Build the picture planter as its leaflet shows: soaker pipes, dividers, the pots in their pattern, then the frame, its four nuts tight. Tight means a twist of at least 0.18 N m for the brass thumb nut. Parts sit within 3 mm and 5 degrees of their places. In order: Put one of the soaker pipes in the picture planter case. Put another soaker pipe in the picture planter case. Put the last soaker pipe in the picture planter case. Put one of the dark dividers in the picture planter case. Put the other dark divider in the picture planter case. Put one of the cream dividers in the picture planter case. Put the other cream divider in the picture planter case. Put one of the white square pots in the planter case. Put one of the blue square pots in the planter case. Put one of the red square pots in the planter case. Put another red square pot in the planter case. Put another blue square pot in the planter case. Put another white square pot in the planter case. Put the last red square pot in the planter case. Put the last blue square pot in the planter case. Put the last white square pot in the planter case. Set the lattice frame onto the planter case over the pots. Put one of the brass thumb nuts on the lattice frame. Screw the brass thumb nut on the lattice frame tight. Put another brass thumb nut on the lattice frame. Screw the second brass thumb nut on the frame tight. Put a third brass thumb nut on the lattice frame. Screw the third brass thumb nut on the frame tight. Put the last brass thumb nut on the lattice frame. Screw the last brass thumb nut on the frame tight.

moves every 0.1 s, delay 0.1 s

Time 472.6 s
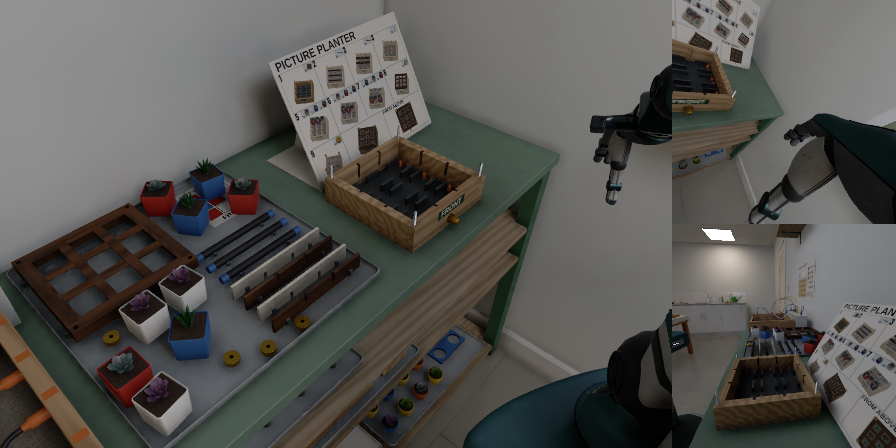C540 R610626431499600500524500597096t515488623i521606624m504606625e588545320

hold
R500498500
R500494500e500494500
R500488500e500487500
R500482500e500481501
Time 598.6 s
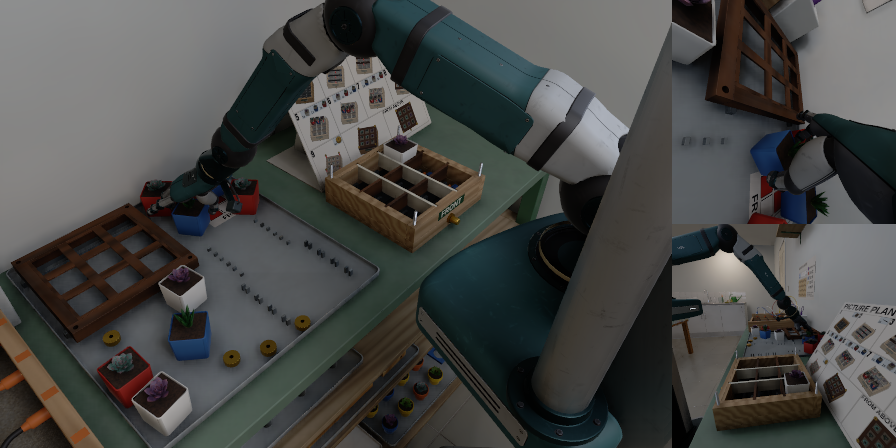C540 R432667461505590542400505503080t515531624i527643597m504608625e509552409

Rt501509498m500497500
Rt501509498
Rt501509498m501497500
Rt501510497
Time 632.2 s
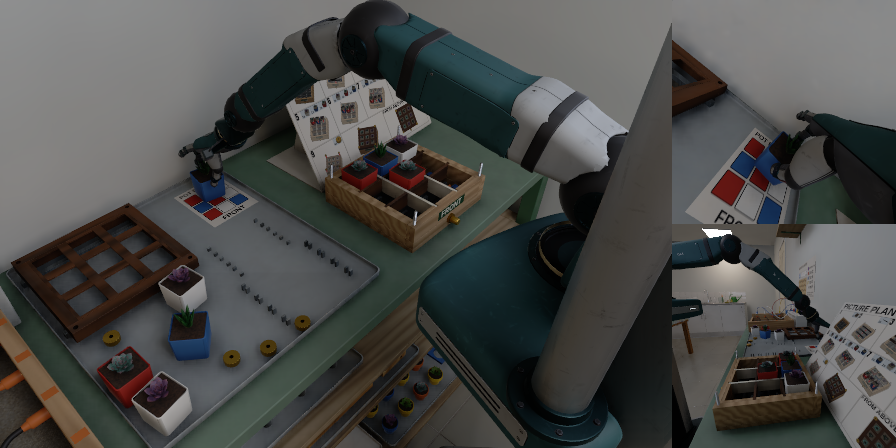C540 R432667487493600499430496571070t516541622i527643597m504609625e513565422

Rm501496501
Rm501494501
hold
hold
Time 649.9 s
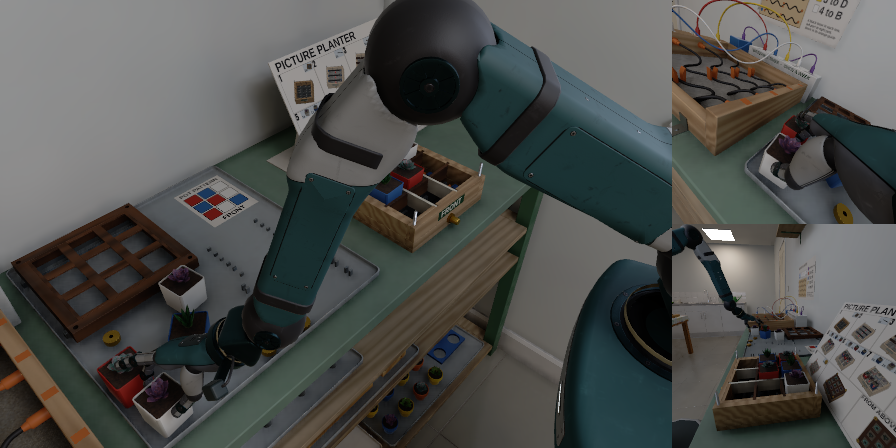C540 R443667352476593473415493551070t517541622i527643597m503609625e519541349

R500500501508491494500
R500499501512486492500
R501500501514482491500
R500500502516480491500
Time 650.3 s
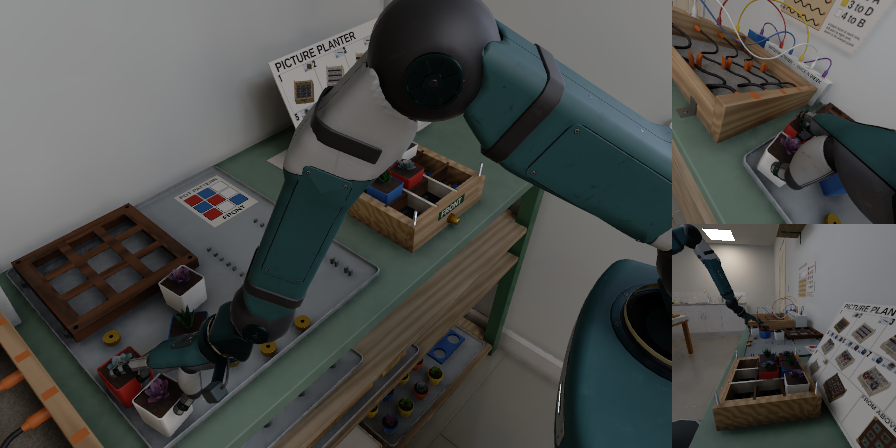C540 R444667353488598483407495537069t517542622i527643597m503609625e519540349

R501500502516479492500
R501500502515479494500
R501501502515479495500
R500501502516478496500
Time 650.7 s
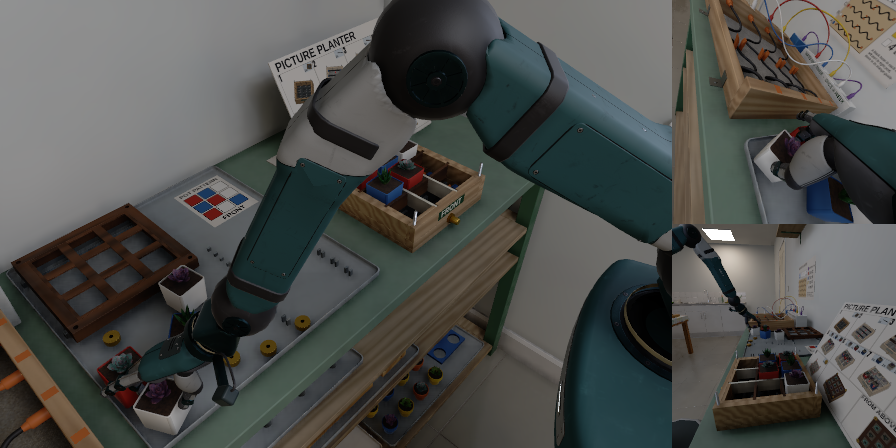C540 R445667355500600504400500507069t517542622i527643597m503609625e519539349

R500501502516478497500
R501501502516478499500
R501501502516479500500
R501501503516479501500
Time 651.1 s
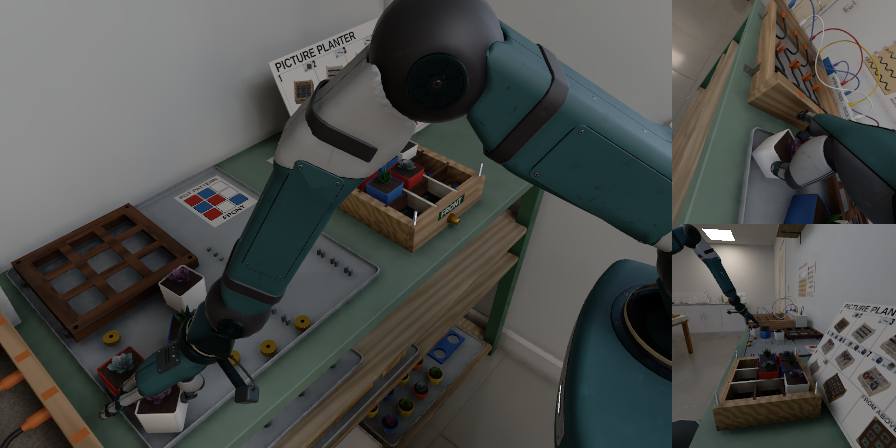C540 R445667356498596527403504476069t517542622i527643597m503609625e519539348

R501501503516479502500
R501501503517480504500
R501502502517481505500
R501502502515484505500
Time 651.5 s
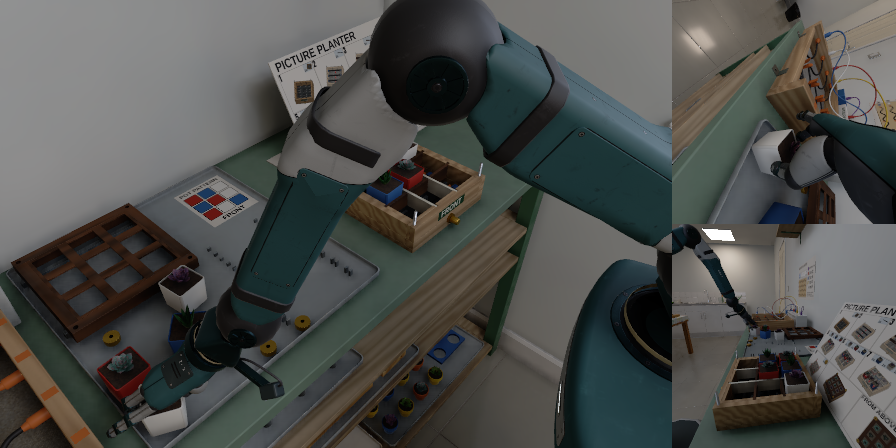C540 R444667358483587546414509450069t517542622i527643597m503609625e519539347

R501501502512488505500
R501501501507493503500
R500498501502498501500
R500486500497503498500
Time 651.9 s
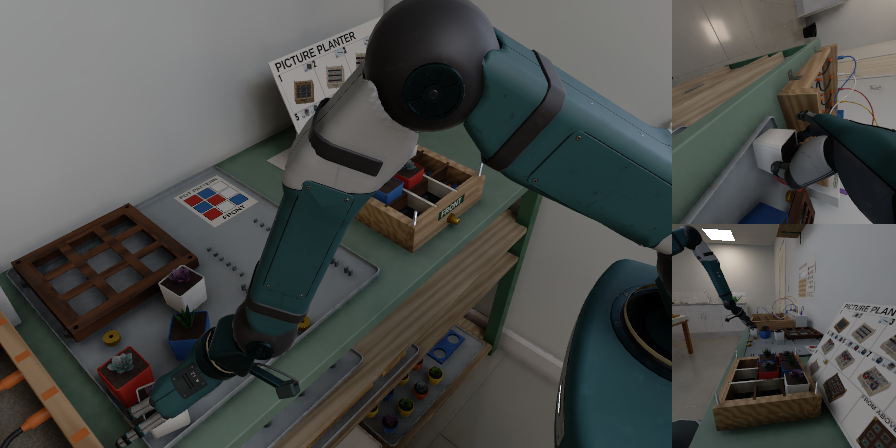C540 R444667359470579554422513439069t517542622i527643597m503609625e518540347

R500470500494506497500
R500453500495505498500
R501443502497503499500
R508444511499504499500
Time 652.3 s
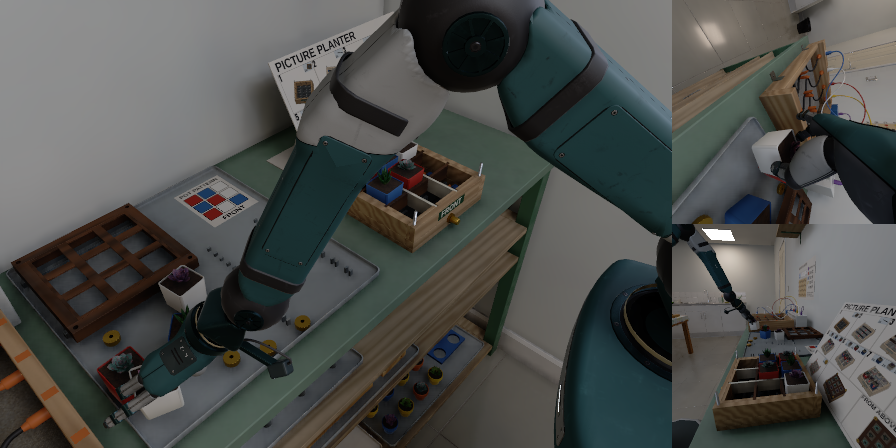C540 R444650359476583551418511444069t517542622i527643597m503609625e528528346

R518451522499506500500
R528465535499509500500
R534478543499511501500
R538490548499512500500
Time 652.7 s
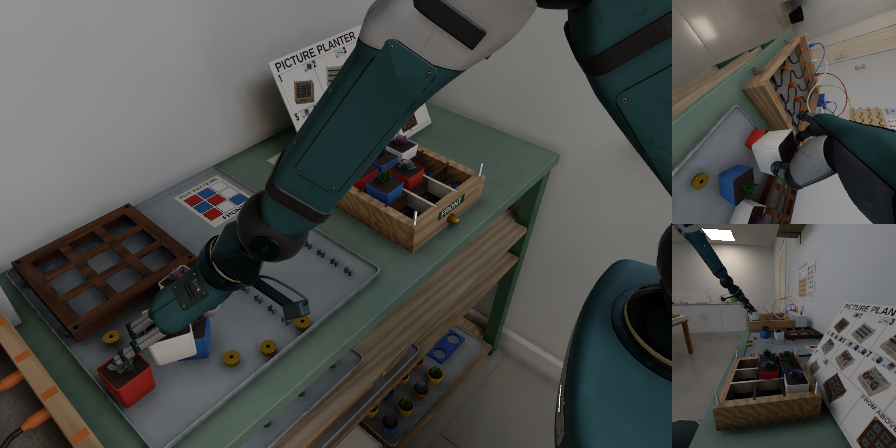C540 R455635371482583552412510453069t517542622i527643597m503609625e541516349

R539496550499513500500
R539498551500514501500
R540499552500514501500
R540500552500515501500
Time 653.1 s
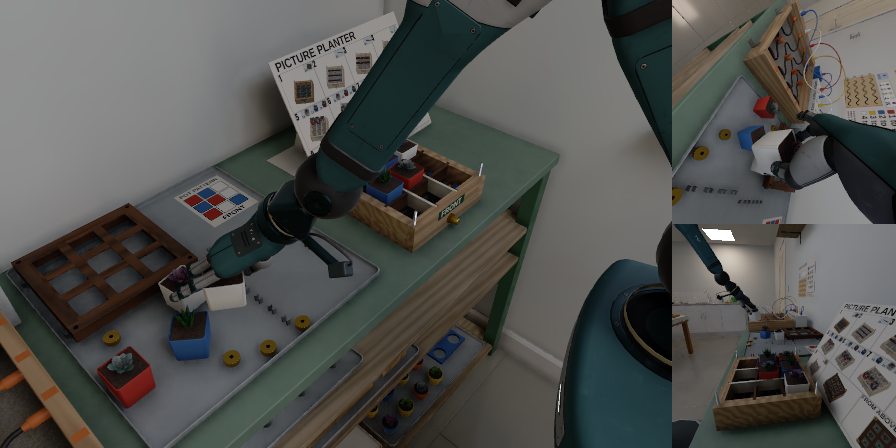C540 R469633388489584554406509468069t517542622i527643597m503609625e547513354

R540500552499515500500
R540500552499515500500
R541500552500516501500
R541500552500516501500
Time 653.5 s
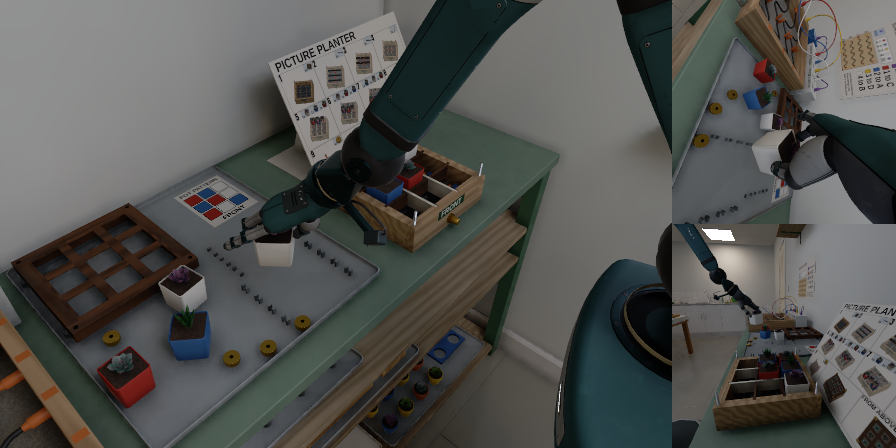C540 R485634408501585553401508489069t517542622i527643597m503609625e554511361

R541500552500516501500
R541500552500516501500
R541500551500516501500
R541500552500515501500
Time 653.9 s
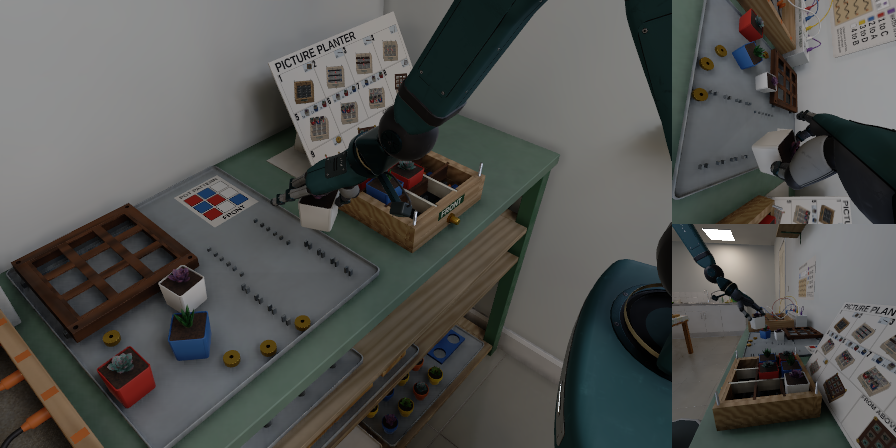C540 R502634428511585551401506512069t517542622i527643597m503609625e559511368

R541499552501515501500
R542499552501515501500
R543500551500515501500
R542500551500514501500
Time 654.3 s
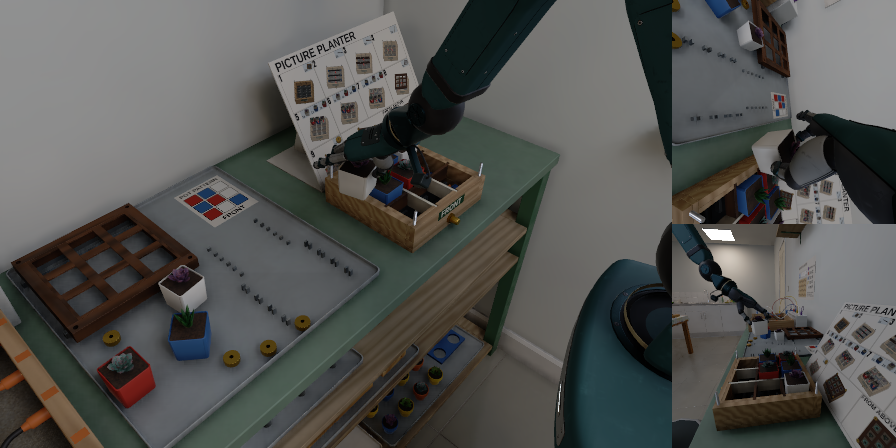C540 R520633451521586547406504535069t517542622i527643597m503609625e565513377

R541500552500514501500
R542500551501513501500
R542501551501513501500
R542502551501512501500
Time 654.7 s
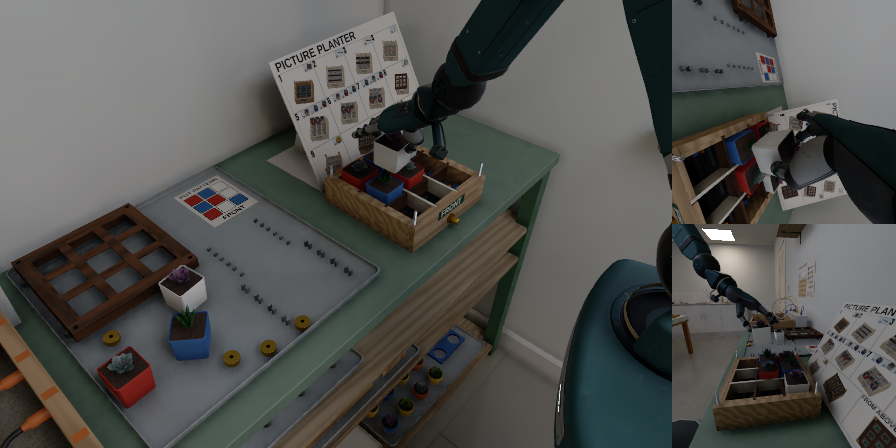C540 R535634469528586543414503550069t517542622i527643597m503609625e569516384

R541506550501512501500
R538517545501511501500
R532527538501509501500
R520535524
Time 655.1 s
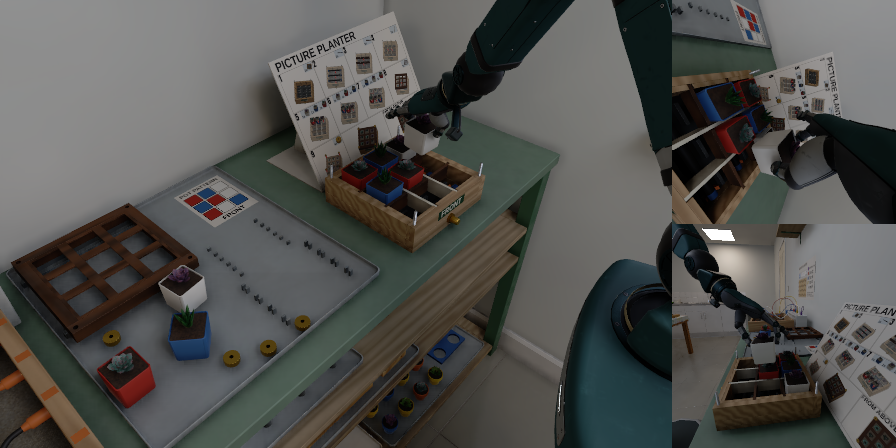C540 R551638488533587537423502564069t517542622i527643597m503609625e574523395

R508535510
R502524501
hold
hold
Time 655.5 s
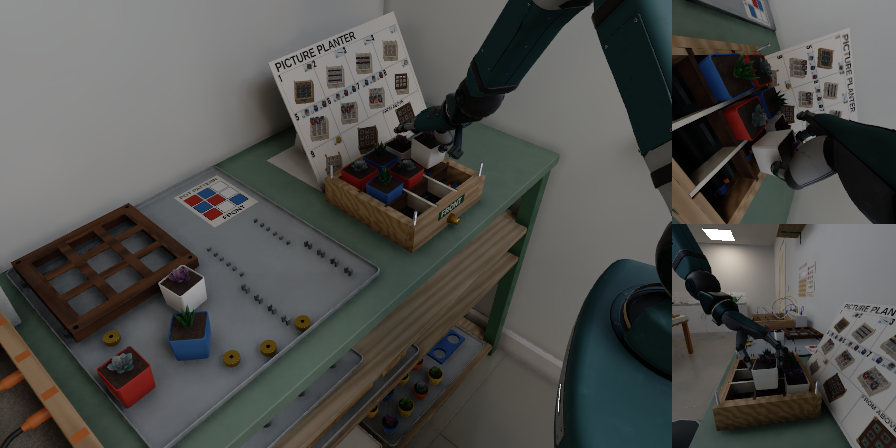C540 R554650492534586537425502566069t517542622i527643597m503609625e574532404

hold
R499502500502497498500
R498505500504495496500
R498511499505494495500
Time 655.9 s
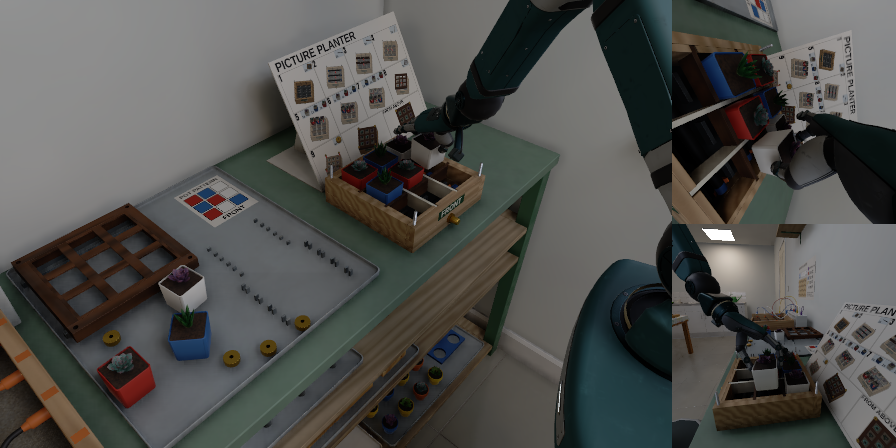C540 R554651492535584541422502563069t517542622i527643597m503609625e573533405

R498516499505494495500
R499519500
R500519500
R500515500
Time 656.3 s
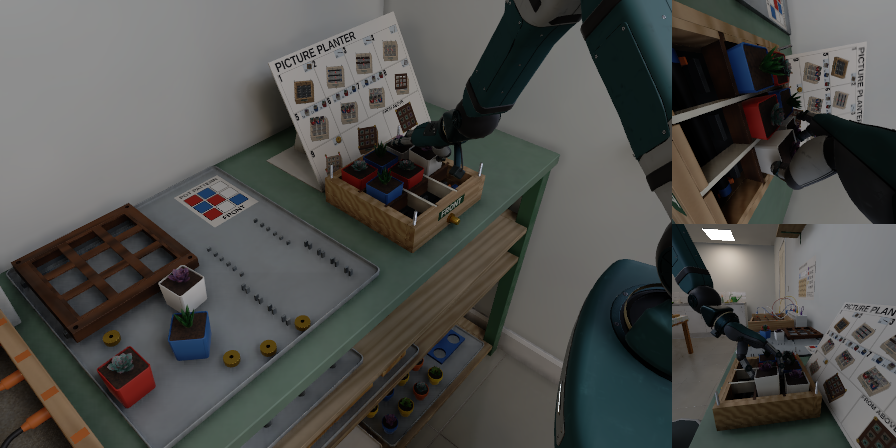C540 R554658492536581546419503559069t517542622i527643597m503609625e572538408

R500510500
R501506502
R502504502
R502502501
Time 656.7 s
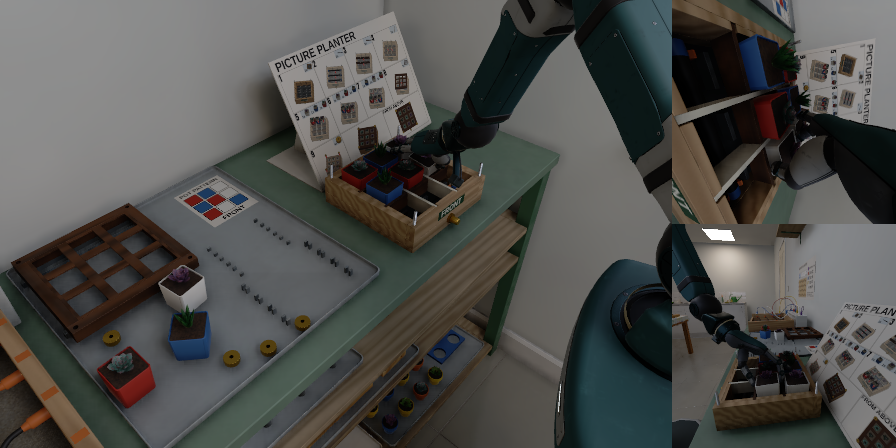C540 R554661493536581546419503559069t517542622i527644597m503609625e572540409

R501501500t498506497
Rt497506497
Ri501499501
Rt497497500i501499502m501501500
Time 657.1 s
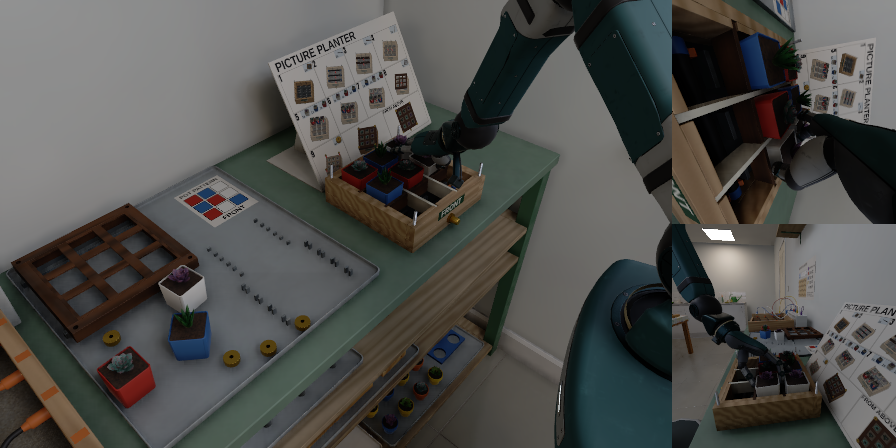C540 R554661493536581546419502559069t516542621i526644596m503609625e572540410

Ri502498502m502502500
Rt499497500
Rt501496500i503501498m502501499
Rt501495500i503500499
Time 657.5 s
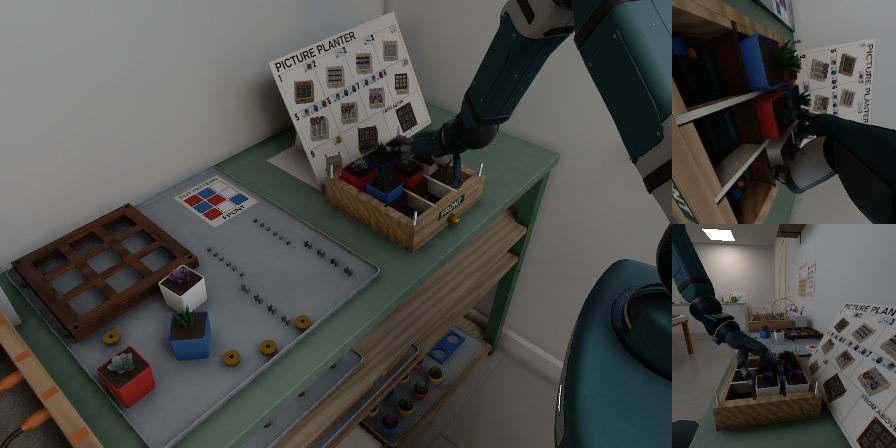C540 R554661493536581547419502559073t514539622i527643597m505611625e572540410

Rt501497501
Rt501499500i501499501
Ri500499502
hold
Ri499499502
Ri499498502
Ri499497503
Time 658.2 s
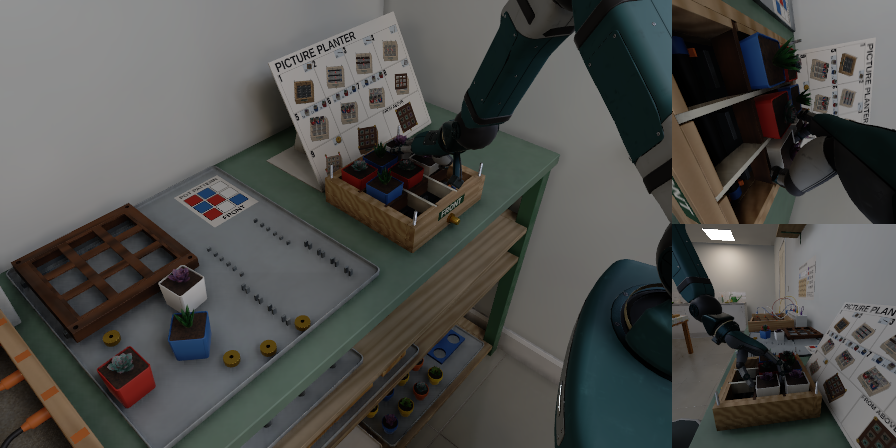C540 R554661493536581546419502559077t515536621i527644596m506611624e572540410

hold
hold
Ri502499501
R502500501i503499501
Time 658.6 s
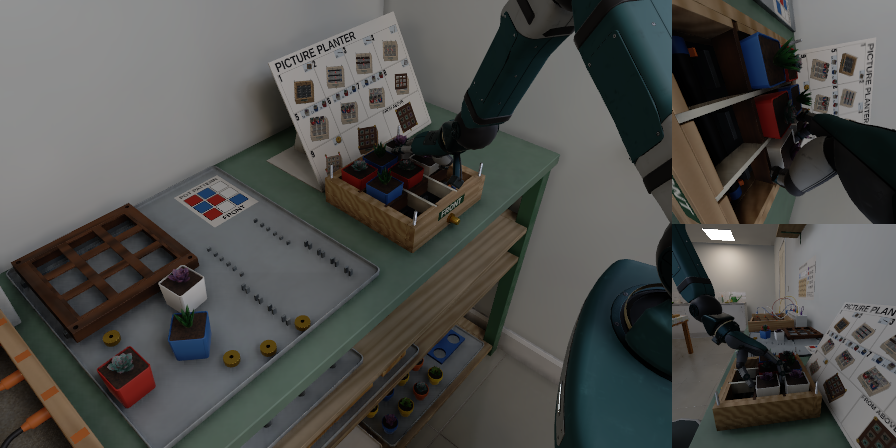C540 R554661493536581546419502559076t515536622i526642598m506612624e572540410

R502500501i503499501
Ri503499501
R501500500500500500500i501500500
Ri499500500
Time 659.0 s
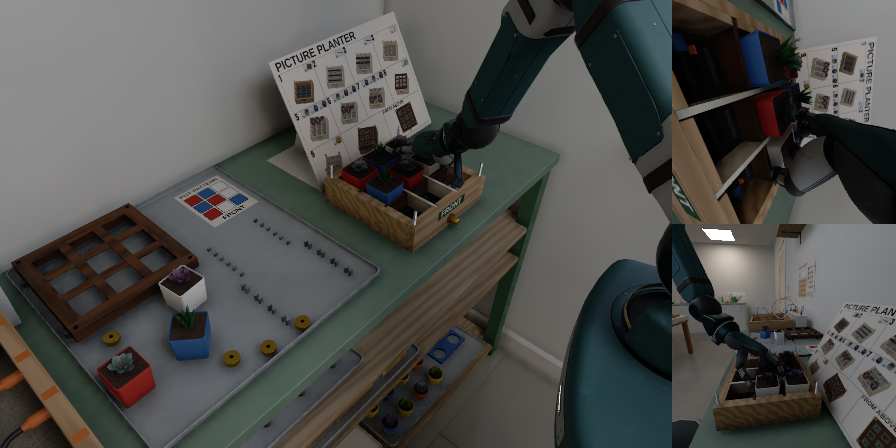C540 R555661493537581546420503559075t515536622i529641599m506612624e572541410

Ri497501499
Ri496501499
R500499499503500501500i498501499m501500500
R498497497510500503500i500501499m501501500
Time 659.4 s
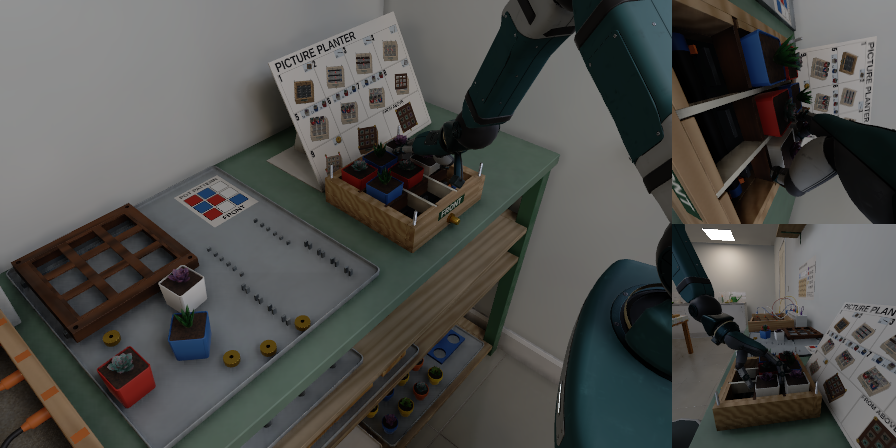C540 R555661493536580547420501559076t515536622i525642598m506612624e572541410

R496496498514501505500
R494497502514501506500i501501499m501501500
R494499505510501505500t500499501
R495500505505500503500
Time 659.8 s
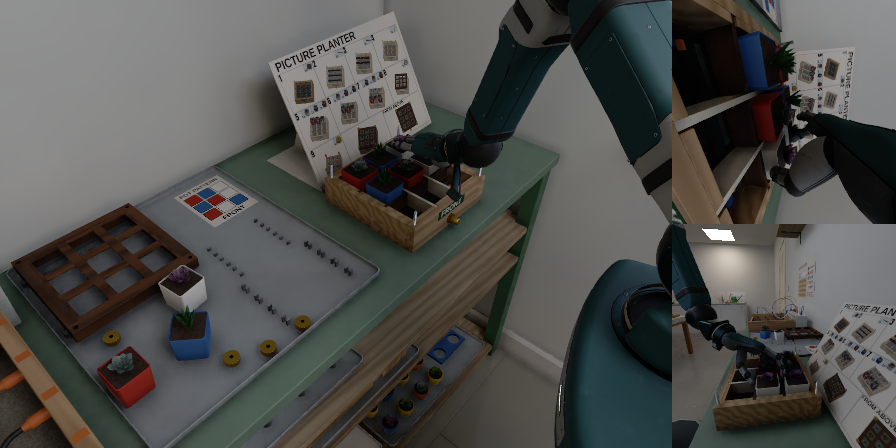C540 R553660493531574560421486559077t515536622i526643597m507613624e571542411

R497500503
Rt500498501
R499500500t500497501
hold
Rt500497501
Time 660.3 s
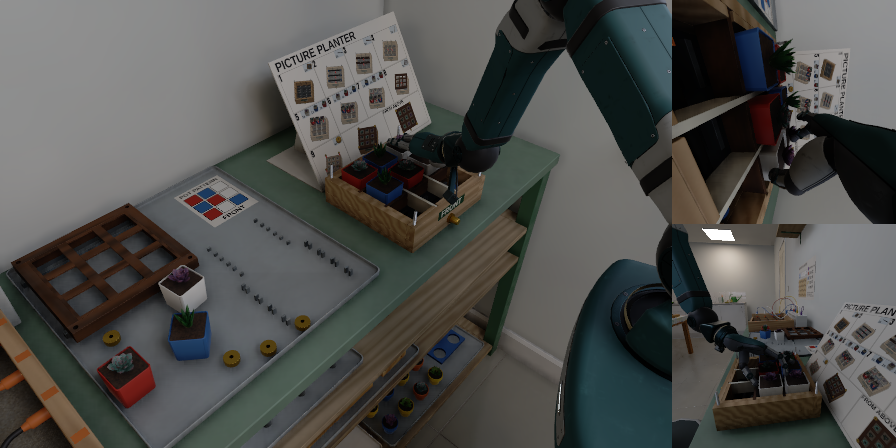C540 R551660495530573562421483559080t515533623i526643597m508613624e571544412

Rt500497501
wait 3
R504501499500501500500
R508503498
R507505498500501500500
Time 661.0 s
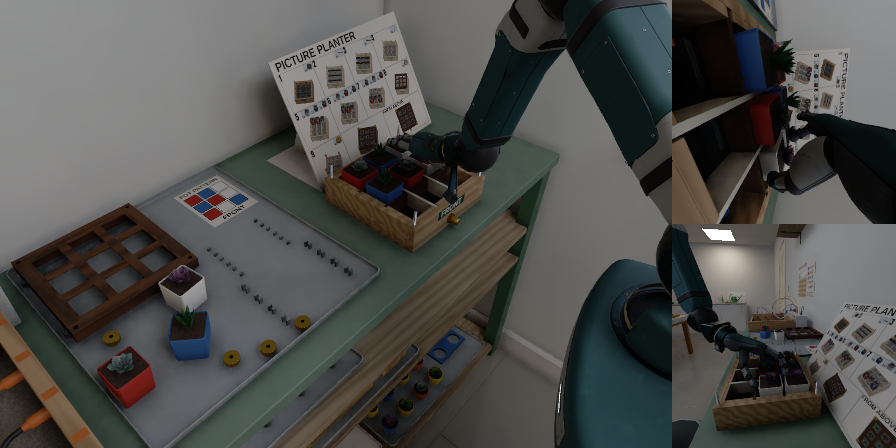C540 R552660494530573562421483559084t515529624i526643597m508613624e571544412

R504505499
R502504500
R502502500
R502501499
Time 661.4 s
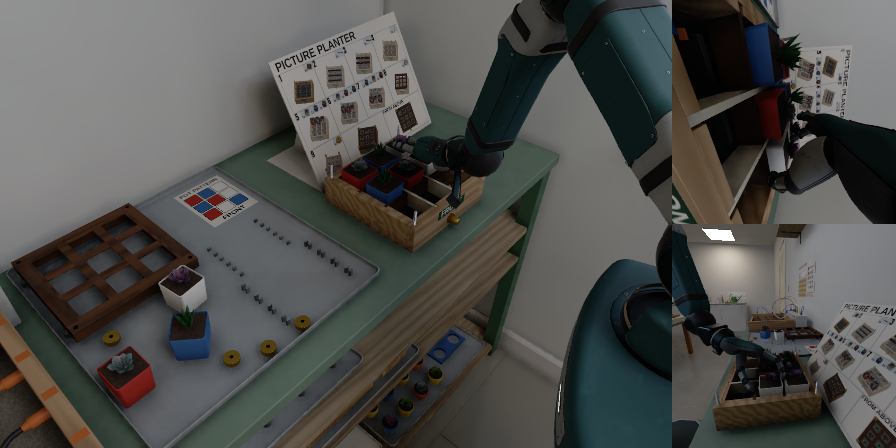C540 R554662494531573561422483560084t515529624i526643597m508613624e571545412

R502501499500500500500
Rm501500500
Rm502500500
R500500500m502501500
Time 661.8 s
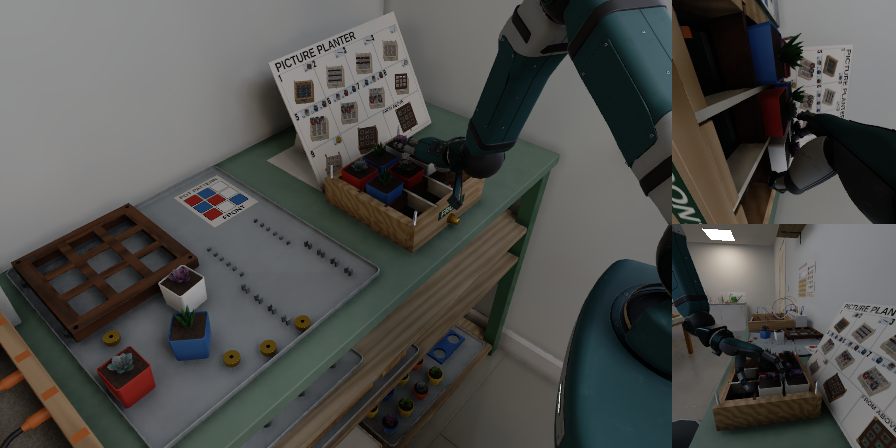C540 R555662494531572561422483560085t515529624i526643597m509615624e572545413

hold
Rt500499500
R501500499m501500499
R501500498m502501499
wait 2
R500500500
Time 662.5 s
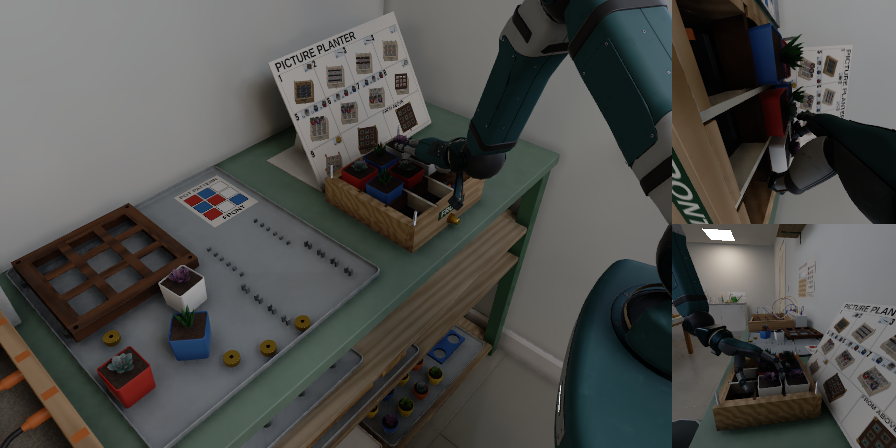C540 R555662493531573561422483560086t515528624i526643597m510616623e572545412

Rm501501500
R500498500t500502500m502501500
R499486501
R496474499500500501500
R483475484498499504500
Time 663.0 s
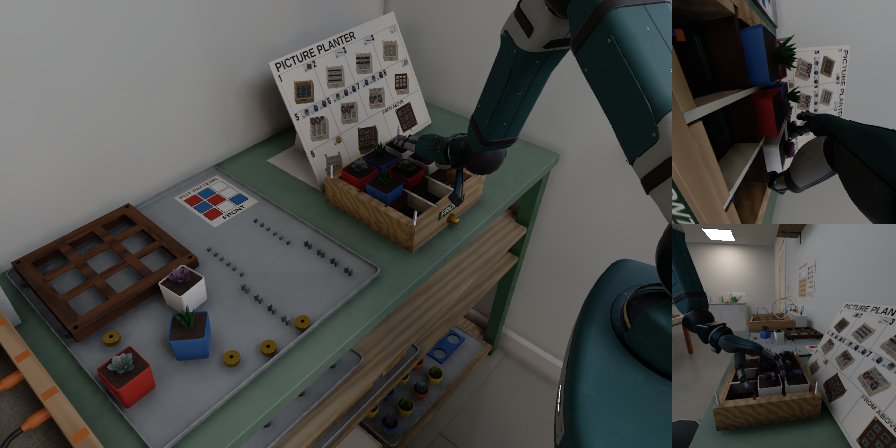C540 R554658494531572561422483560086t515530624i526643597m512618622e572543412

R469484468495498507500
R461493460494497509500
R459497458494497510500
R459499457493497510500t500500499m500500499
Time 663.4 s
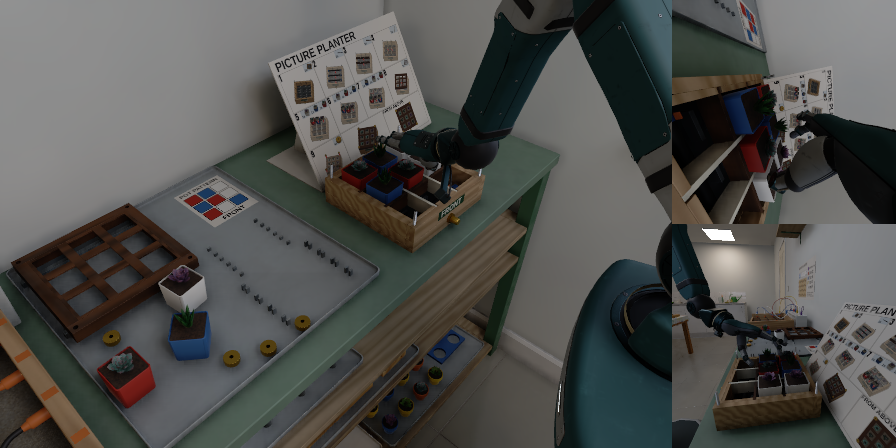C540 R542653480521579558422479559085t515530624i526643597m512618622e568534404

R458500457493496509500
R457500457492496508500
R456500457492495508500
R456499457492495508500
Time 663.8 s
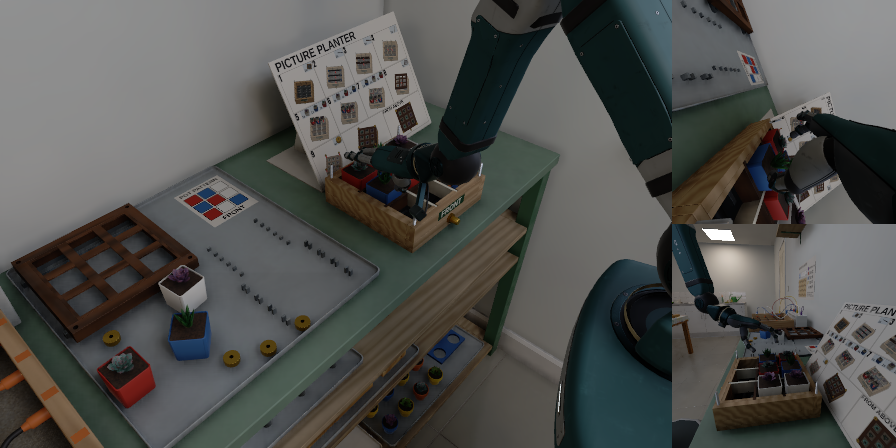C540 R524653462508586550422475557085t515530623i526643597m512618622e560530397

R456500456492495508500
R456500456491496508500
R456500457491495507500
R456499457490495506500
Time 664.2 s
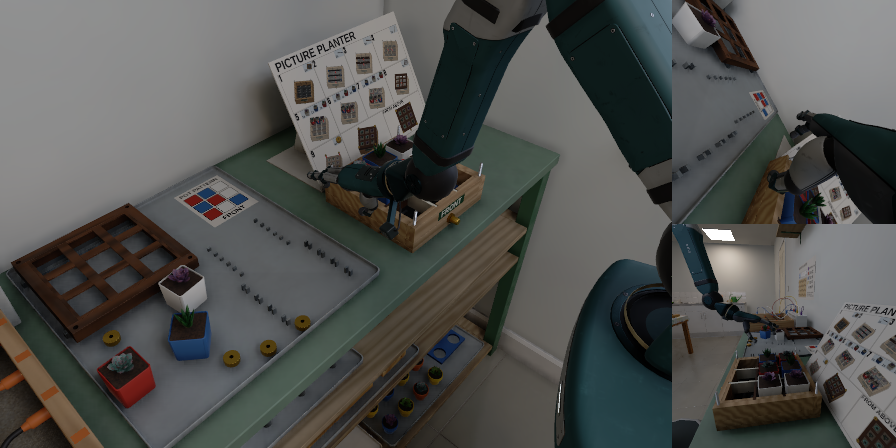C540 R506653444495592539421472555085t515530623i526643597m512618622e552528390

R456499456490495506500
R456500456490496506500
R456500456490496506500
R456500456490495505500
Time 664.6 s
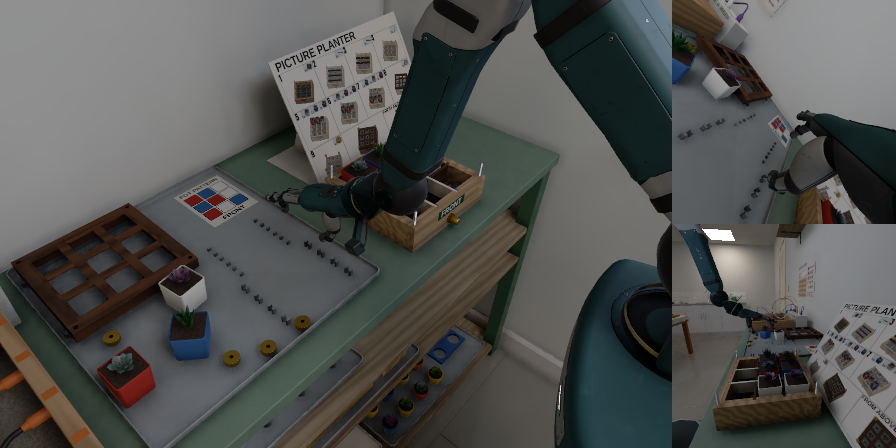C540 R488653426486596526420473553085t515530623i526643597m512618622e545527382

R456500456490495504500
R456500456490496504500
R456499456490496504500
R456499456490497503500
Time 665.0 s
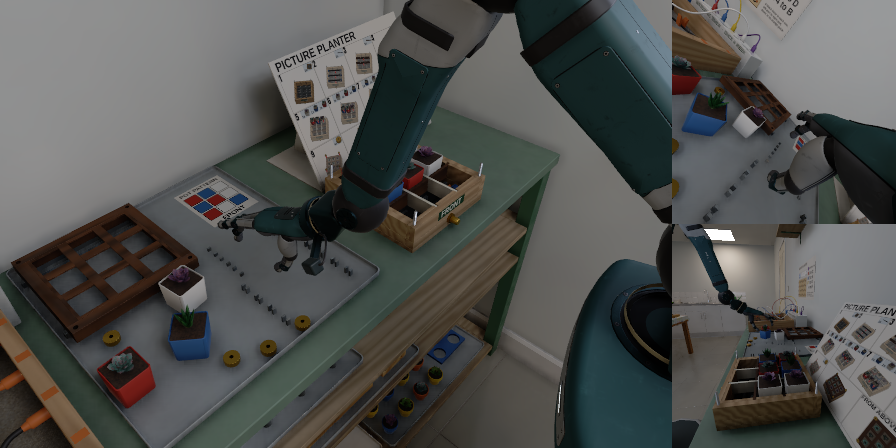C540 R470653408479597511418476552085t515530623i526643597m512618622e538527373

R456500456490497502500
R456500456490498502500
R456500456490498502500
R456499456490499501500
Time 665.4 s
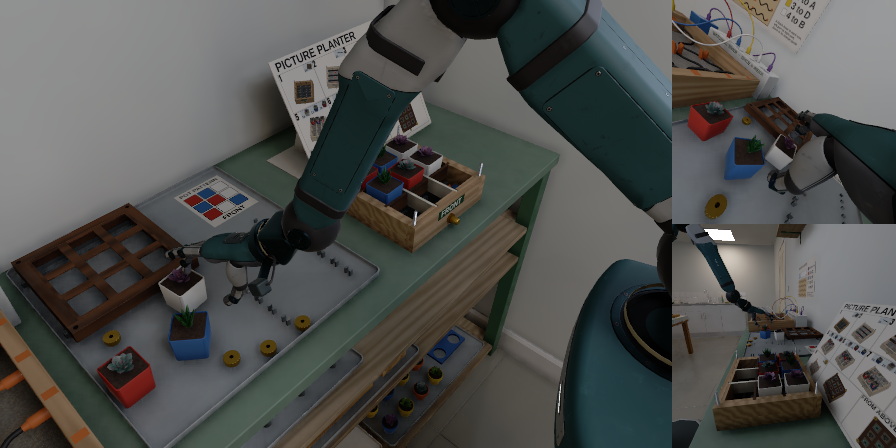C540 R452653390476597496417482552085t515530623i526643597m512618622e531530365

R457500456490499501500
R457500456490500501500
R459503458490500500500
R468510468493500500500
